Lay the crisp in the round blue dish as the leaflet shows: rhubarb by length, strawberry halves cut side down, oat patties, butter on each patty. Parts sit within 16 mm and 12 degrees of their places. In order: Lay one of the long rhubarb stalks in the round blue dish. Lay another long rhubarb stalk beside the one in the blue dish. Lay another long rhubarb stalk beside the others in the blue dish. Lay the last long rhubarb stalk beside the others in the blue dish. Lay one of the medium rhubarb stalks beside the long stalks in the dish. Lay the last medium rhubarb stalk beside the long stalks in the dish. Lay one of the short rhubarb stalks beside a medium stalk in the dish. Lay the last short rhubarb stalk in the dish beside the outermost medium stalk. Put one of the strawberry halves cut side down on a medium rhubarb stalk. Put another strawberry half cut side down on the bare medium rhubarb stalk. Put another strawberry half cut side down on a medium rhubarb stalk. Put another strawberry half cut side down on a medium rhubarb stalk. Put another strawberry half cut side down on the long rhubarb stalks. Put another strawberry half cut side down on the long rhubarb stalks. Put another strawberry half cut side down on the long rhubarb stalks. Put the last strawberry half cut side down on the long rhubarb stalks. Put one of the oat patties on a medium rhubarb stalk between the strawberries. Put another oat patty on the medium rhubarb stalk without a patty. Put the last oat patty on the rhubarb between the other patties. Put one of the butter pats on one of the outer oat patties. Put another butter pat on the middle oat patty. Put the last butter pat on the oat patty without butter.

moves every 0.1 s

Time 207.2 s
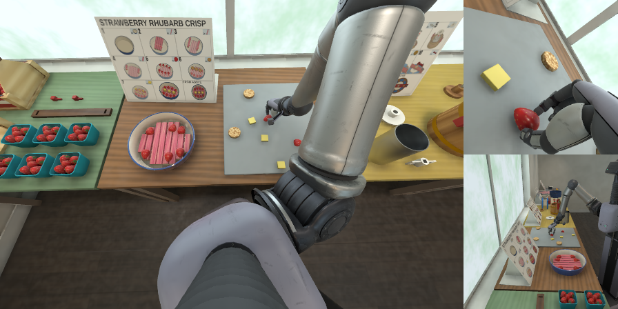C567 R541634351500600500467500594013t512521604i512556605m505537557r492534551e544520306 E474567

R479474491500485500500i501494499
R468478487500480500500
R458483484500478500500
R452488482500476500500
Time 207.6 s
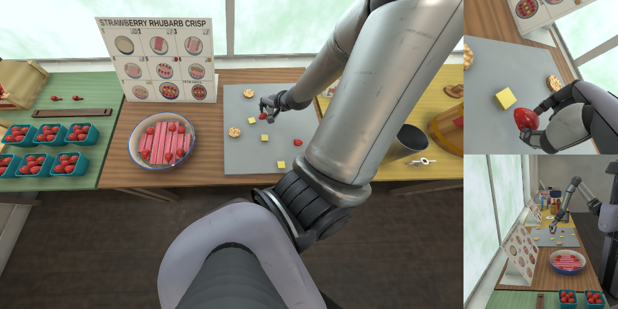C567 R532627348500600500450500586013t513521604i513557606m505537556r492535550e547515300 E474567

R448491480500476500500
R446494479500476500500
R444496478500476500500
R443498477500476500500
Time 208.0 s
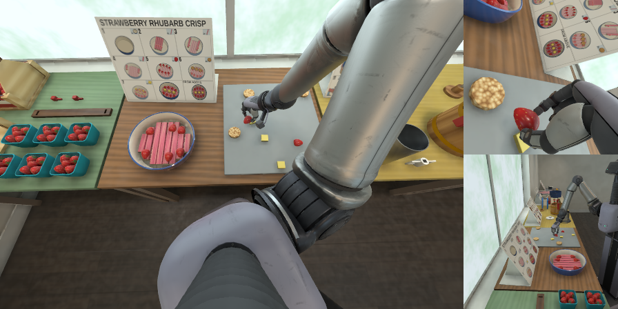C567 R515624341500600500428500570013t513521604i513557606m505537556r492535550e544513299 E474567

R441499476500476501500t502507499e479501505
R438499476500476501500t502506499e476502506
R436499475500476501500t501507499e473504506
R435499475500477500500t501508498i501492498r500501499e473505506
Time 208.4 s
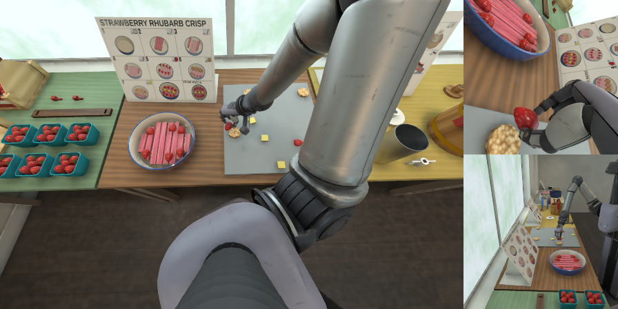C567 R496624334500600501412500548013t514521605i513557606m505537556r492535550e536513300 E474567

R435500474500478500500t500508498m500501499e472506506
R434500474500480500500e471508507
R434500474500481501500e471509507
R434499474499483501500e472511507
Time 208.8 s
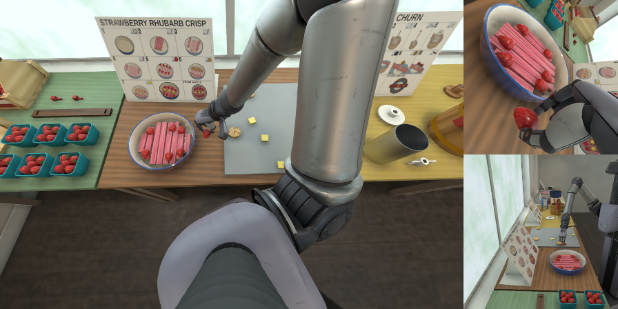C567 R474624326500600501403500526013t513521604i513556606m505538555r492536549e526515302 E474567

R434499474499484501500m500499501e473514509
R434499474500486501500r500499501e476518512
R434499474500487501500e482525518
R435499474500489501500e485531522
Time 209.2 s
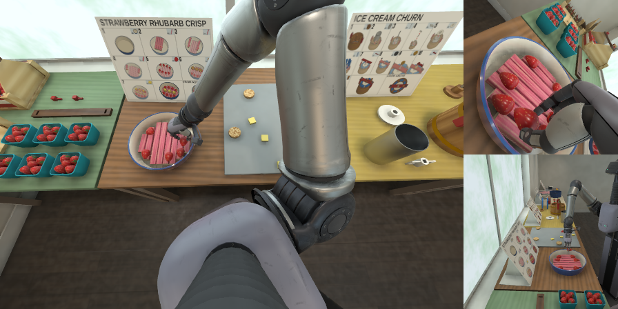C567 R453624318500600500400500509013t513521604i513556606m506537556r492535550e519521306 E474567

R437499476500491501500e482533521
R440498477500493500500e476530514
R449499480500495500500e474523506
R460499484e476516501
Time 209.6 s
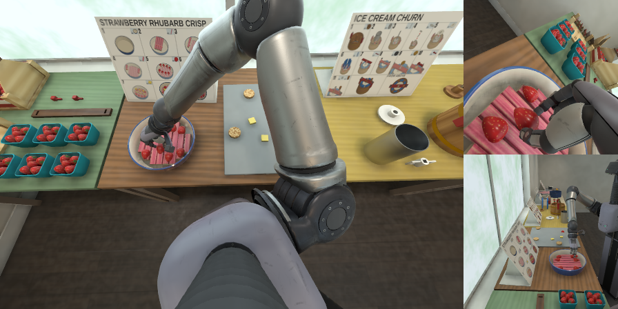C567 R433624311500600500400500500013t513521604i513556606m506537556r492535550e512531311 E474567

R474499489e483510499
Ri501493499r500501499
Rt500506499i500494499
R498499499
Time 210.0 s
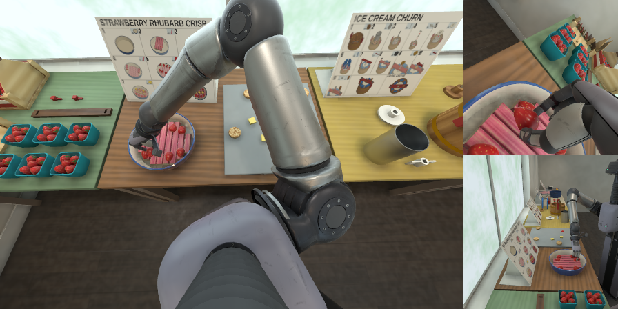C567 R427624308500600500400500499013t513521604i512557606m506537556r492535549e508533311 E474567

hold
Rt501506499r500499501
hold
Re507508508
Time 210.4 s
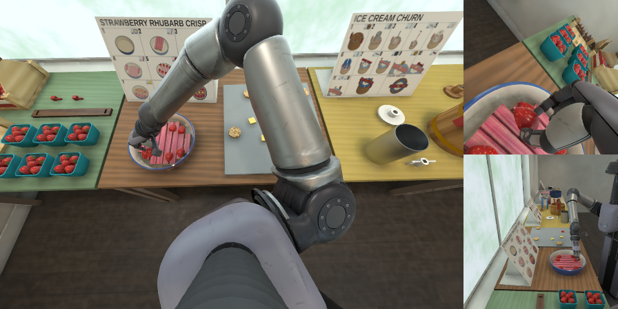C567 R427624308500600500400500499013t513521604i512557606m506537556r492535550e508533311 E474567

Re514519517
R500500499e521531524
Re523540526
R500499500e523546525
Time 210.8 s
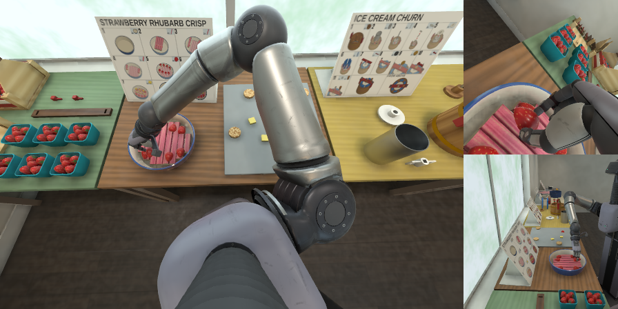C567 R427624308500600500400500499013t514521604i512557606m506537556r492535550e513541318 E474567

Re522549522
Re520552518
Re518555514
Re516557510
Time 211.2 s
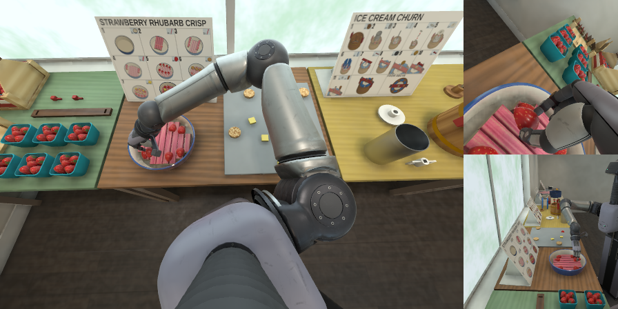C567 R427624308500600500400500499013t514521604i512557606m506537556r492535550e520558324 E474567

hold
hold
hold
hold
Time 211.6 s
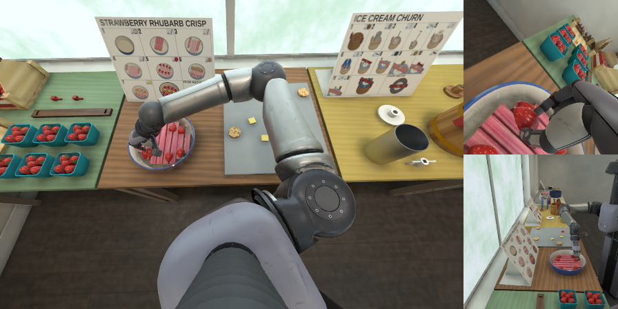C567 R427624308500600500400500499013t514521604i512557606m506537556r492535550e522568325 E474567

hold
R500511500e501518499
R500523500499500501500
R500529500
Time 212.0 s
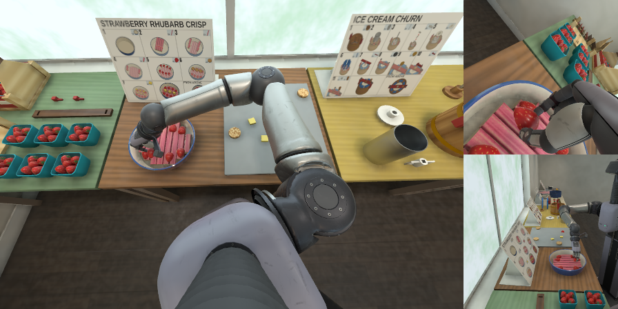C567 R427628308500600500400500499013t514521604i512557606m506537556r492535550e522573325 E474567

R500527500t499506499
R500520499
R500513499500500500500
R500507499
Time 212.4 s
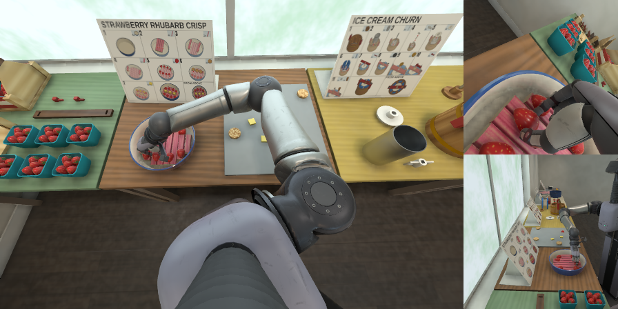C567 R427636308499600499400499499013t512521605i512557606m506537556r492535550e522577325 E474567

hold
hold
hold
R500498499t501505499i501495499
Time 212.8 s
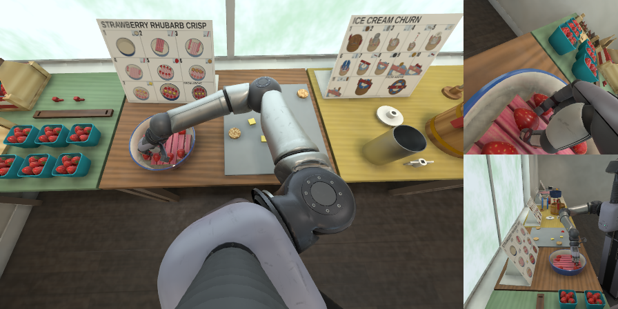C567 R427637308499600499400499499013t512521605i512557606m506537556r492535550e522578325 E474567

R500497499t500502500i500498500
R500494499t500499500i500501500
R500490499t500498500i500502500
R500484499t500497500i500503500
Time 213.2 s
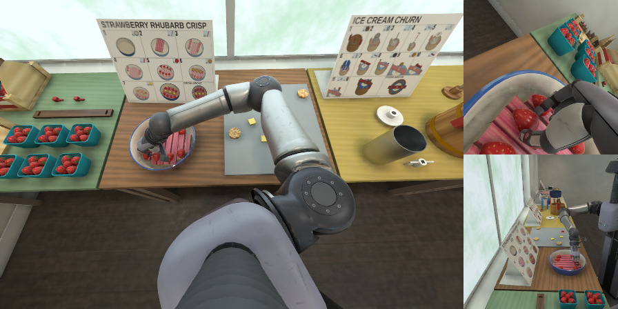C567 R427635308499600499400499499015t512519605i512558606m506537556r492535550e522577325 E474567

R502479501500501500500t500494500i500507500m500500501r500500501
R513477509500505500500t500495500m500499503r500499503
R527479519500511501500t500497500i500504499m500500504r500499504e531491504
R542483529500516501500i500501499m500500504e549492504
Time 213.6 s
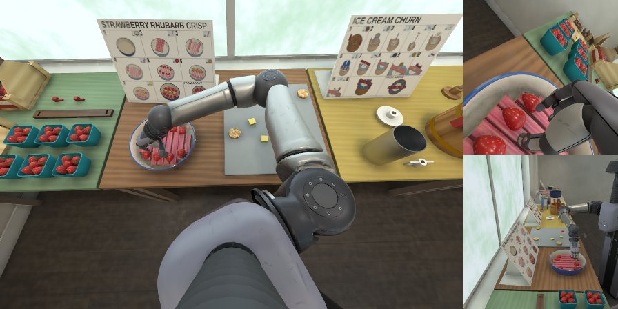C567 R431629311499600499400499504023t512514605i512564606m505536559r492534553e527573326 E474567

R552488534500519502500m500501503r500500502e558494501
R558492536499521502500e562498496
R561495535499522502500r500500501
R563497533499522502500
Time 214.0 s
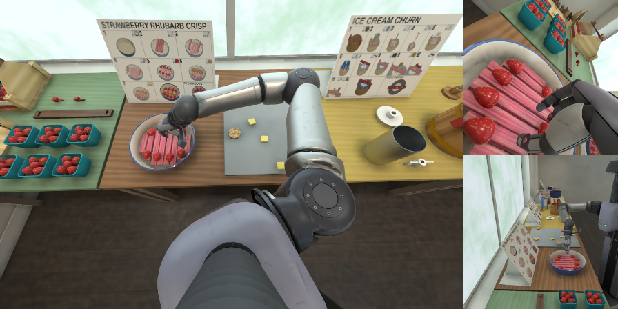C567 R448626322496600499404496526024t512514605i512565605m505537562r492534555e546572325 E474567

R565499530499522501500
R567499527499521501500i500499500
R568499524499521501500e562499470
R569499520499521502500e560500464
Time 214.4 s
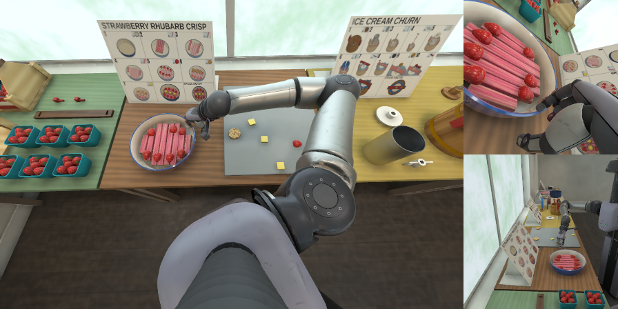C567 R470626332494600499413495549024t512514605i512564605m505537562r492534555e567571318 E474567

R569500517499522502500e558499459
R570499513499522502500e555498453
R570499510499522501500
R571500506498521501500
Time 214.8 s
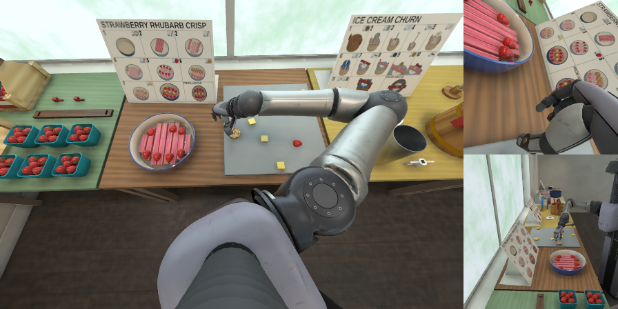C567 R493625337491600500428493569024t512514605i512564605m505537562r492534555e586570303 E474567

R572500503498521501500
R572500499498521502500
R571499495498522502500
R571499491498522502500e527492428
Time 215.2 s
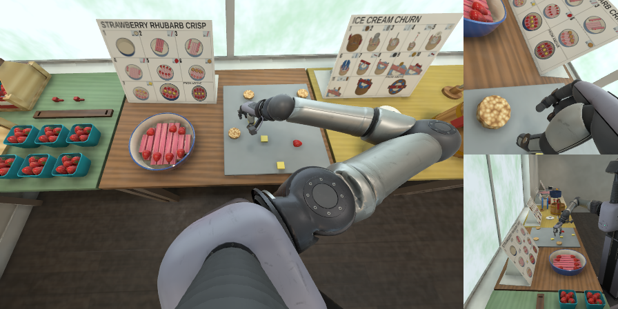C567 R516625338488599500446493584024t512514605i512564605m505537562r492534555e599569282 E474567

R571500488497522502500
R570501485497521502500
R569502482497521502500
R568503479497521501500e499486430
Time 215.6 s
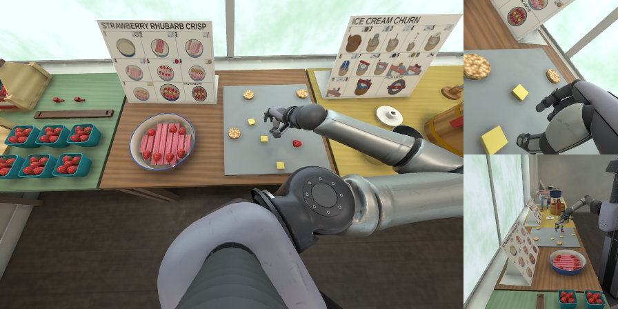C567 R539626333485599500469495595024t512514605i512564605m505537562r492534555e604567258 E474567

R567505477497521501500e494482434
R563508476497521501500
R557511477497519502500
R543515481497515501500
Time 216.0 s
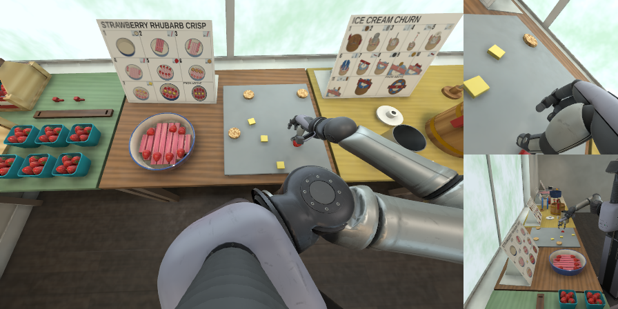C567 R560628326484599501492498600024t512514605i512564605m505537562r492534555e601561239 E474567

R528515487498511501500
R514512493
hold
hold
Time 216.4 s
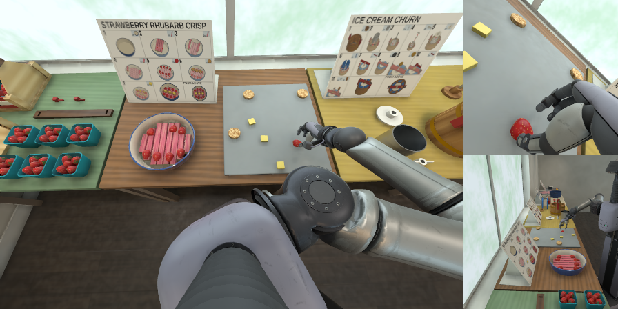C567 R568632322483598501501499600024t512514605i512564605m505537562r492534555e600561233 E474567

hold
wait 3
R498499501
R498499502500501500500
hold
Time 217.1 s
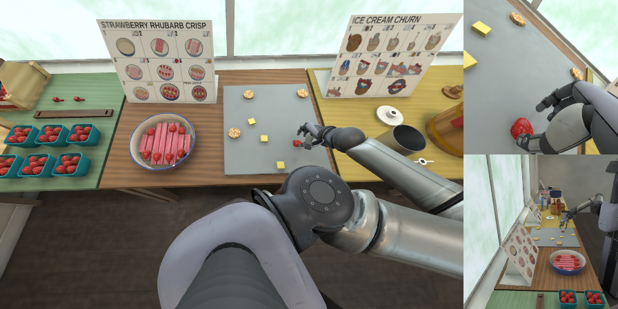C567 R568632322483598501502499600024t512514605i512564605m505537562r492534555e600561234 E474567

hold
hold
hold
R499511500t500496500i500505500
R499521501
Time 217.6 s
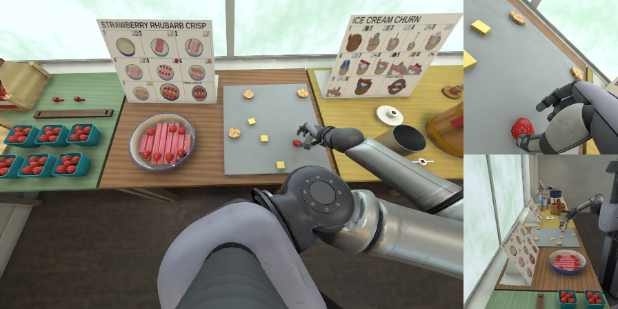C567 R568633322483598501502499600025t512513605i512565605m505537562r492534555e600562234 E474567

R499524501499500500500
R499519501
R499511500
hold
